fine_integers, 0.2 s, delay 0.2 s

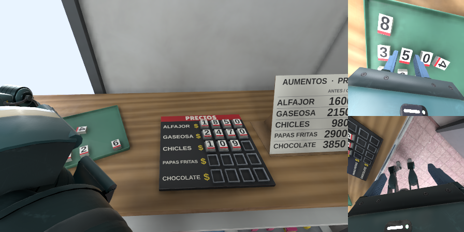R 396 -129 273, 0 0 -100, 0 -100 0, 110. L 137 718 31, 11 19 -98, 87 -50 0, 42. Base. Head 40 40. Camera 94 55 508, 59 49 -64, 64 -77 0
39624,-12881,27337,-31405,23,6,11000,13735,71814,3069,-26144,-15067,-2940,4177,0,0,0,6992,6996

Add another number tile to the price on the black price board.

39622,-12892,27339,-31405,25,5,11000,13729,71798,2397,-26143,-15071,-2954,4177,-4,3,1,6988,6996
